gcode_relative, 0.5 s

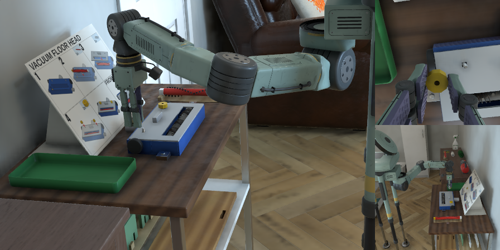R 702 121 104, 0 0 -100, -13 -99 0, 25. Base. Camera 123 1524 696, 28 -88 -38, -96 -27 -8

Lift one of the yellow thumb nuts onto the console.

G91 G1 X-1.6 Y30.9 Z-0.3 A0.2 B-0.1 C-49.5 S0.2
